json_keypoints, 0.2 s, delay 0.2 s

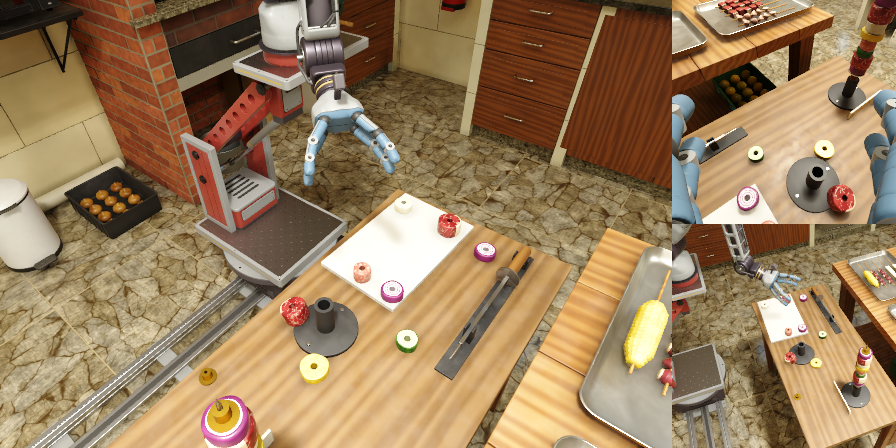R 665 -356 366, 70 -56 -44, -61 -79 3, 126, tips 18 -74 147, 18 74 147, -18 74 147, -18 -74 147. Base. Camera 1068 -861 826, -49 55 -68, 77 63 -4
{"arm": {"points": [580.3, -289.1, 418.1, 709.5, -298.5, 363.7, 620.2, -414.0, 367.8], "thumb": [18.4, -73.8, 146.7], "index": [18.4, 73.6, 146.7], "middle": [-18.4, 73.6, 146.7], "ring": [-18.4, -73.6, 146.7]}, "base": [0.0, 0.0, 0.000]}

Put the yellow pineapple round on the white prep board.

{"arm": {"points": [609.4, -331.5, 410.2, 723.2, -361.4, 343.4, 631.3, -446.1, 341.6], "thumb": [18.4, -59.8, 146.9], "index": [18.4, 58.5, 147.0], "middle": [-18.4, 58.5, 147.0], "ring": [-18.4, -58.5, 147.0]}, "base": [0.0, 0.2, 0.000]}
